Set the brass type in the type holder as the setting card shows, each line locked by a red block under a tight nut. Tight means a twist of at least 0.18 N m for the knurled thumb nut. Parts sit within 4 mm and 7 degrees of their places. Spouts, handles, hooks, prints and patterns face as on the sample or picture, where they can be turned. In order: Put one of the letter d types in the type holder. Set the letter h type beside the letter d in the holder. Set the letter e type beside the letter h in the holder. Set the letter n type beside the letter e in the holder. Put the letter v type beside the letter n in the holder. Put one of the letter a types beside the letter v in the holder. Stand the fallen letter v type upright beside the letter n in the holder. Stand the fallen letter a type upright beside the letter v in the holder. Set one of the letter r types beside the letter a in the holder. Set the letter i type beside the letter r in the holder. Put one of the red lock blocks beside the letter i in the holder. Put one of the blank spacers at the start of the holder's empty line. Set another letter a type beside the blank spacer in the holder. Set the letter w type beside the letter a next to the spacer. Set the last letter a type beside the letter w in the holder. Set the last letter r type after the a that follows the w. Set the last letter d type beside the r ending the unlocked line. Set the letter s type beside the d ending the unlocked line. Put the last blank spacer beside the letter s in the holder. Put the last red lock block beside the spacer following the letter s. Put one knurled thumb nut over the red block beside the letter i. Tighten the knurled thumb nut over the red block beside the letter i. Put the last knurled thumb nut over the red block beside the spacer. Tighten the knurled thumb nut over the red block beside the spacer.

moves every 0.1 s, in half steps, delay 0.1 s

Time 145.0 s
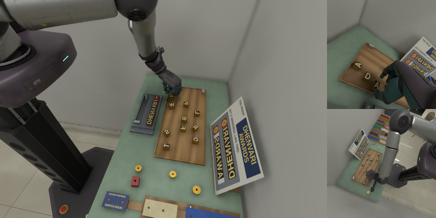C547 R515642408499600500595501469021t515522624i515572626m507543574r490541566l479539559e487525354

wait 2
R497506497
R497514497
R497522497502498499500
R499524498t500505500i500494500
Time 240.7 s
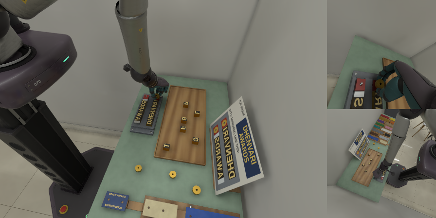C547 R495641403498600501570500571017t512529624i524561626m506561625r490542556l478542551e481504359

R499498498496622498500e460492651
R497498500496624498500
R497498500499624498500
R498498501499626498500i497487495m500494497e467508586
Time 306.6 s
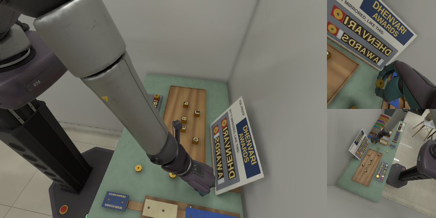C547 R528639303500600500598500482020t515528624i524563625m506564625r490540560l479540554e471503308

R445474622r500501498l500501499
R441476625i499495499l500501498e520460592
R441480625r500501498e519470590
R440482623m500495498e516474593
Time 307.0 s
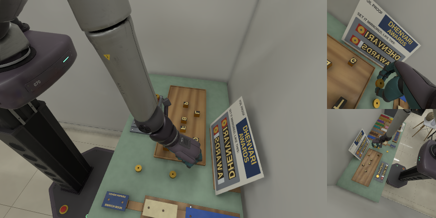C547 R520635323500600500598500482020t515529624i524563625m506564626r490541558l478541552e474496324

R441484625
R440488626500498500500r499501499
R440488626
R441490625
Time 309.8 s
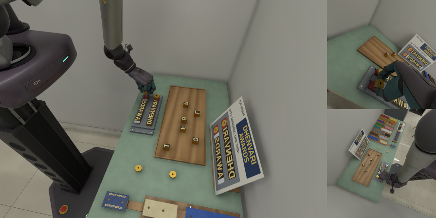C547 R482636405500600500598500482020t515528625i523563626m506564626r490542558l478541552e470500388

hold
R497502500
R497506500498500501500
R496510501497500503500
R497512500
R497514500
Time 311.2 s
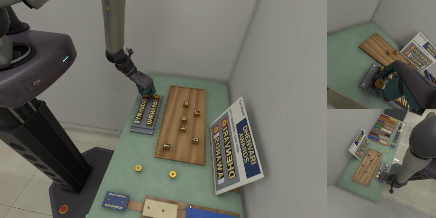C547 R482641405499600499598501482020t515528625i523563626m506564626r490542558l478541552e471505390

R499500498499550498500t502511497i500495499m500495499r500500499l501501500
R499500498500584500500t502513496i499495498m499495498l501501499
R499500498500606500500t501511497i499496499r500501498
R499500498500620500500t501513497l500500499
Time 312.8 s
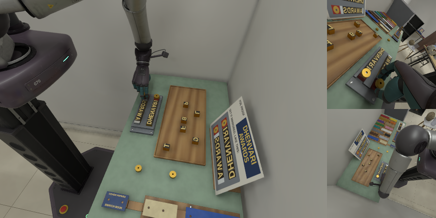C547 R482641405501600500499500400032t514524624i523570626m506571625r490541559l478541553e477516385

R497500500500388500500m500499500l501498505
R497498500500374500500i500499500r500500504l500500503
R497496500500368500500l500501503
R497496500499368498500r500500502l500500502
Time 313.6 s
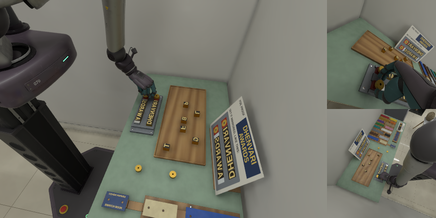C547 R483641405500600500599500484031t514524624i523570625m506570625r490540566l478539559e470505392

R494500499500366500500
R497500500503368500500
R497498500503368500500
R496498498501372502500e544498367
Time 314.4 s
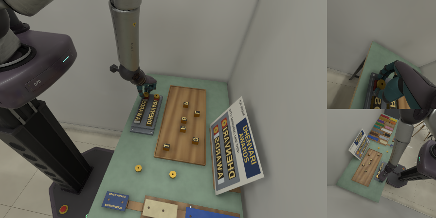C547 R481642406499600499531501595024t515527624i523566626m506566626r490540566l478539559e482506353

Ri500495500m500499500
R509498498502488499500t500504501i500494500
Rt500501500i500498499m500497499
Rt500507498i499496498m500494498r500500499l501500499
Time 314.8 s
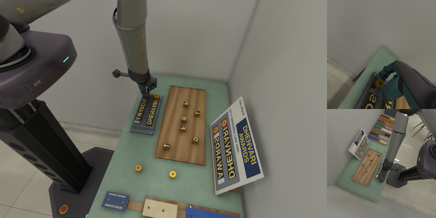C547 R482641405500600499515501599021t515528625i524562626m506565626r490540566l478539559e483510341

R502498499t501512496i499494498m500493498r500500497l501500497
R500498500500510500500t501519494i498490497m499491496
R498498501500534500500t501521492i498489496m499489495r500500497
R498498501500562500500t501522493i498487496m499487495r500500497l501501498e489462633
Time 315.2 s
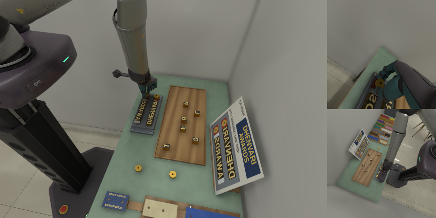C547 R482642405499600500520501598018t515530624i524561625m506563625r490540563l479539556e483508344

R501498502500592500500i498488496l501501498e472462688
R503496500500612497500i498490497m500489496r500500497l501501498
R503496497499624496500t504523492r500500497l500500498e455488676
R503496495499628496500t505524492l500500498
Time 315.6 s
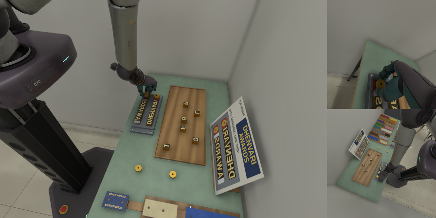C547 R482642406499600501569501572018t513528624i523559625m506562625r490540560l479540554e479504372

R503498495497630497500r500501497l500500498
R502498496497632497500
R500498497499634498500
R499496496500636497500t502524492r500501499l500501499e468508562
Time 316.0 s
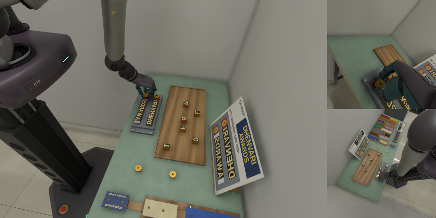C547 R482642406500600500600500508018t515528624i523560625m506562625r490541557l479540552e471504389

R497496497500636497500
R497498497500636500500
R497498497500636500500r499501499l500501499
R496498498501636502500
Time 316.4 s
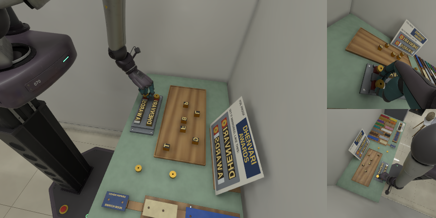C547 R483642405501600500578499437018t514528624i523560625m506562625r490542556l478541551e470507394

R496498498501636502500
R496498498501632502500
R497496500501618502500
R496498501501596502500t502517495i499493498m500493497
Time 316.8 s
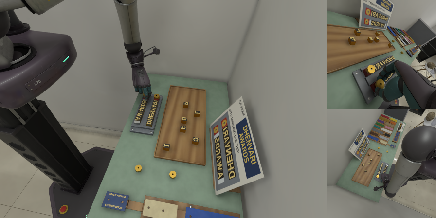C547 R483642405501600500516500401018t514529624i523560625m506562625r490542556l478542551e475514389

R496498501501564502500t501505499i500498499m500498499
R497496500500538500500t500498500i500501500m500501500
R497498500500514500500t500496500i500503500m500502500
R497498500500496500500t500494500i500506500m500505500r500500501
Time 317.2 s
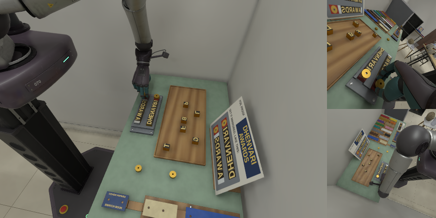C547 R483641405501600500487500401022t514527624i524562626m506565626r490542556l478542551e477517385

R497498500500468500500t501494500i500509500m500506499r500498503l500499501
R497498500500440500500t501498500r500498506l501498505
R499498498500408500500i500503500m500502500r500499504l500498504
R499498498500386500500r500500503l501498506
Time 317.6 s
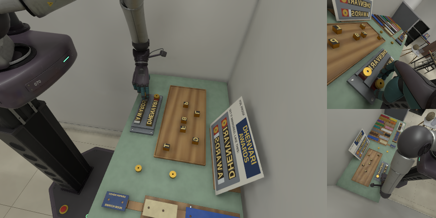C547 R482641405501600500514500401033t515523624i524571626m506571625r490540561l478540554e476514388

R499498498500372500500t500501500r500500502
R497498500499366498500l501500504
R497498500497366500500r500500502l500500502
R496498501497366500500r500500502l500500502
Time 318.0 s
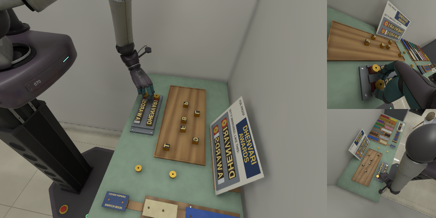C547 R483641405501600500577499436032t515523624i524570626m506570626r490540563l479539559e470507393

R496498498498366501500r500500502
R496498498500366500500r500500502
R496498498501366502500
R494498499501366502500
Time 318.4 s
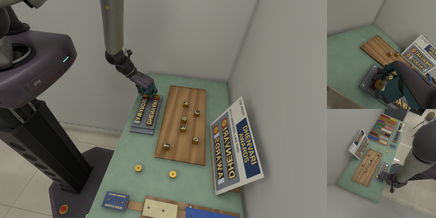C547 R483641405500600499600500506032t515523624i524570626m506570625r490540565l478539560e470504391

R494498499501368502500r500500501
R496500498503370500500e549498386
R496500498503372500500e557506338
R497500497503376500500t500504500i500496500m500496500e558522286
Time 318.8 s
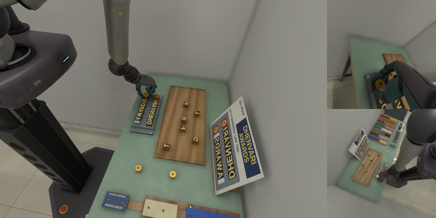C547 R482642406499600499569501572032t515523624i524570626m506570626r490540566l478539560e477503375

R499498496502388499500t500505500i500494500m500494500e545538273
R503496495503402497500t500505500i500494500
R509494495502432496500t500504500i500494500m500494500
Rt500499500i500494500m500500499
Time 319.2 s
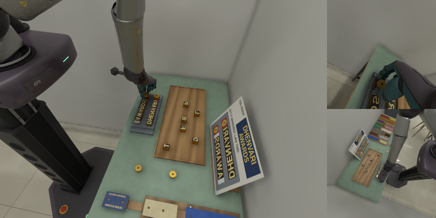C547 R481642405499600499518501598022t515528625i524563626m507566626r490540566l478539560e483510342

Rt500499500i500494500
Rt500503499i500498499m500496498
Rt501512497i499494498m499491498r500500498l501500498
Rt502521494i498490496m499488497r500500497
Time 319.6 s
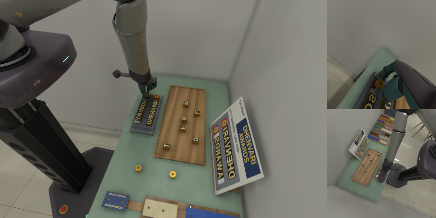C547 R482641405500600499512501599019t515528624i524561626m507564625r490540566l479539560e483512337

R502498499501510502500t502523492i497488495m499488495l501500497
R500498500501534502500r500500497l501500497
R500500500501562502500m500488495r500500497e492452643
R501498502500592500500i498488496l501500497e478450695
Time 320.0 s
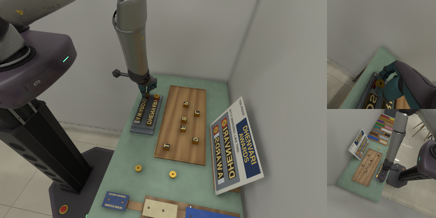C547 R482642405499600500526500597017t515530624i523560625m506563625r490540562l479539556e483508346

R503498500500610497500r500500497
R503496497499624496500e460484682
R505498496497632497500t503523493i499491497r500501497l500500498
R503498495497636497500
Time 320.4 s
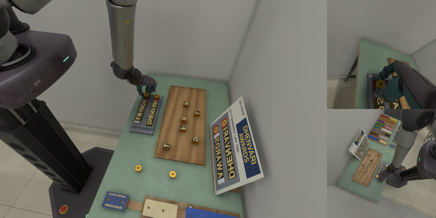C547 R482642406499600501579500562017t514529624i524559625m506563625r490540559l479539554e478504374

R502498496497638497500
R501498494497638497500t503524492r500501498l500501499
R499498496499636498500
R499498496499636498500e483516539
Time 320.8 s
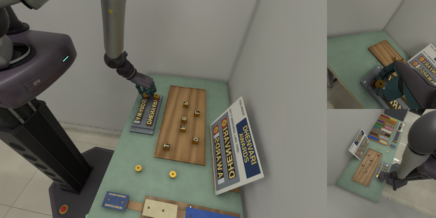C547 R482641406500600500600500490017t515528624i524559625m507562625r490541557l479540552e471505390

R497498497499638498500
R497498497500638500500r499501499l500501499
R496498498500638500500
R496498498501638502500
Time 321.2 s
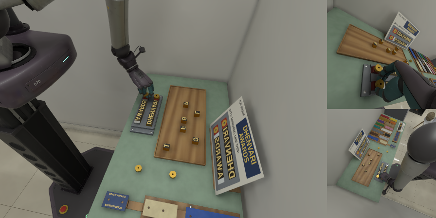C547 R483641405501600500565499424017t514529624i524559625m507562625r490542556l478541551e472509391

R496498498500634500500
R496498498501618502500
R496498501501598502500t502517495i498494498m499492497r500501500l500501500
R496498501501566502500t501505499i500498499m500497499r500501500l500501500
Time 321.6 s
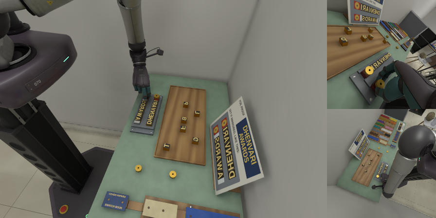C547 R483641405501600500503500400017t514529624i524559625m506563625r490542556l478541551e477516386

R496498501500538500500t500498500i500501500m500501500r500499500l500499500
R496498501500514500500t500496500i500503500m500503500r500499500l500499500
R497498500500496500500t500494500i500506500m500504500
R497498500500468500500t500494500i500509500m500506500r500499502l501498502
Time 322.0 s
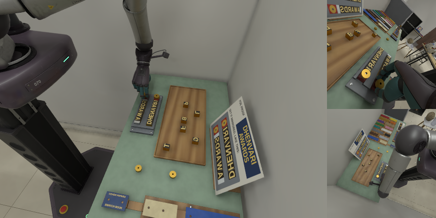C547 R482641405501600500488500401025t514525624i525563625m506566626r490542556l478541551e478517384

R499498498500440500500t501498500i499509499r500499506l501499505
R499498498500408500500i499504500m500502500r500499505
R499498498500386500500l501500503
R499498498500372500500t500501500r500500502l500500502
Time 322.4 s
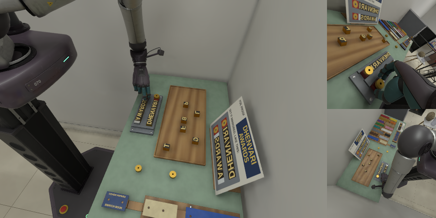C547 R483641405501600500530500405033t515523624i524571625m507570626r490540561l478540556e475513388

R497498500500366500500i500499500r500500502
R497498500499364498500r500500502l500500502
R496498498499364498500r500500502
R494498499500366500500r500500502l501500502
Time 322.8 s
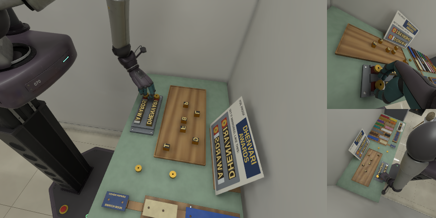C547 R483641405501600500588499452032t515523624i524570625m507570626r490540564l478539558e471507392

R494498499500366500500r500500502
R494498499500366500500r500500502
R496498498500366500500l500500501
R497498500500368500500
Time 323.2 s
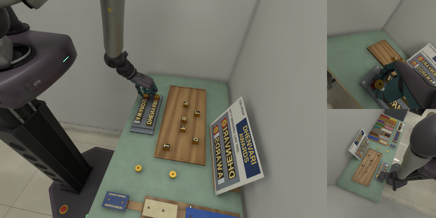C547 R483641405500600499597500526032t515523624i524570625m506570626r490540566l479539559e473504387

R497500500501370502500e547496380
R496500498501372502500e555506332
R497500497501374502500t500503500i500497500m500496500e555526278
R501498494503386500500t500505500i500495500m500494500
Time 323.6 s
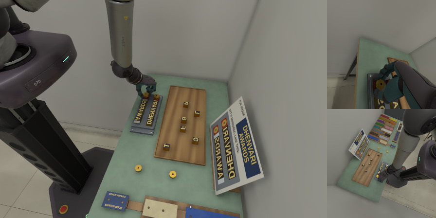C547 R481642406499600499554502584031t515524624i524569625m506569626r490540566l478539560e481504364

R506496495503402497500e523566271
R511494494502432496500t500504500i500495500m500494499e507562327
Rt500499500i500495500m500499499
Ri500495500
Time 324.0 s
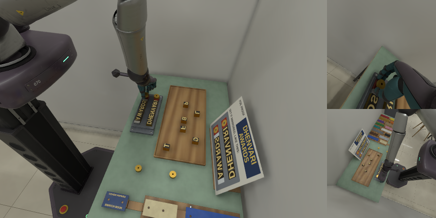C547 R482642405500600499512501599022t515528624i524563625m507565626r490540566l478539560e483512336

Ri500497500
Rt500508499i499497499m500495499r500500499l501500499
Rt501516496i498494497m499491497r500500497l501500497
R499500498501510502500t502523493i498490496m499488496
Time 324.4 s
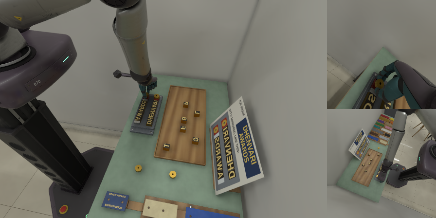C547 R482641405500600499511501599019t515529624i524562625m506564625r490540565l479539559e483513334

R498500501501534502500i498489496r500500497
R498498501503562500500t502521493r500500497l501500498
R498498501502588499500t501519494l501501498e486446683
R503498500500606497500t503522493m500489496r500500497l501501498
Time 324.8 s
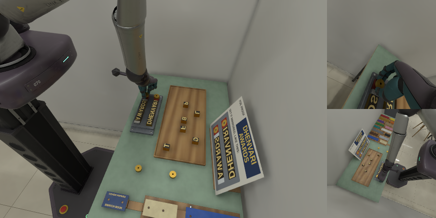C547 R482642406499600501537500593018t514529624i523561625m506563625r490540561l479540556e483507350

R503498497497620497500r500500497l500500498
R503498497497630497500t504523492l500500498
R502498496497634497500i499492497r500501497l500500498
R502498496497636497500
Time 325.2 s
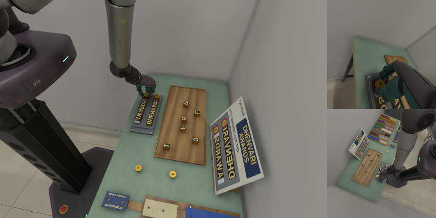C547 R482641406499600501588500548018t514529624i524560625m506562625r490540559l479540553e479505374

R500498497497638497500l500501498
R500498497499638498500
R497498497499638498500r500501499
R497498497500638500500
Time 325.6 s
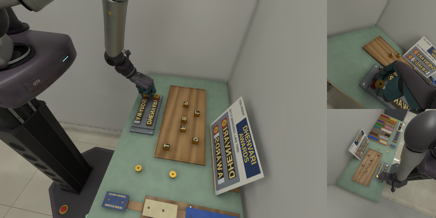C547 R483642405500600500597500474018t514528624i524560624m506562625r490541557l478541551e474508386

R497498497500638500500
R497498500500638500500t504523492r499501499l500501500e520544486
R497498500500638500500
R497498500500634500500
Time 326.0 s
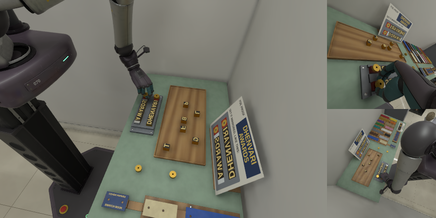C547 R483642405501600500551500414018t514529624i524560625m506563625r490542556l478542551e476514386

R497498500501620502500
R497498500501600502500t503517495i498494498m500491496
R497498500501570502500t501506499i499498500m500497499
R497498500500542500500t500499500i500501500m500501500
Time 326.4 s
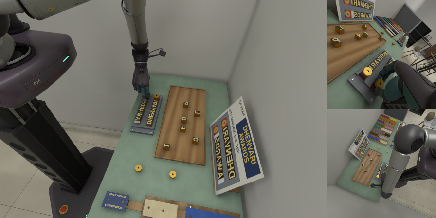C547 R482642405501600500494500400018t514529624i524561625m506563626r490543556l478542551e480520381

R497498500500516500500t500497500i500502500m500503500
R497498500500498500500t500495500i500504500m500505500
R497498500500470500500t501495500i500507500m500506500r500500503l501498503
R497498500500442500500t501497500i500508500m500504500r500499504l500499503
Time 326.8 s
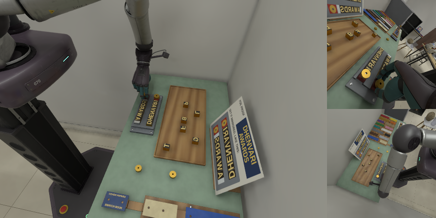C547 R482641405501600500491500400028t514524624i524565625m506568626r490542557l478542552e480520380

R499498498500410500500t501499500i500504500r500498507l501498505
R499498498500388500500r500499504l500499503
R499498498500372500500r500501504l500500502
R497498500500366500500r500500502l500500502
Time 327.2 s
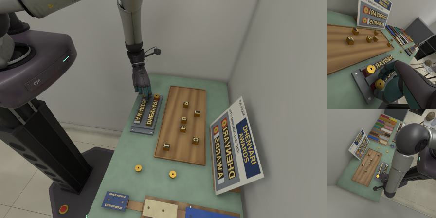C547 R483641405501600500546500411032t515523624i524570625m506570626r490541563l478540556e477514385

R497498500500366500500r500500502
R496498501500366500500
R496498501499366498500r500500501l501500501
R494498499499366498500r500499501l501500501
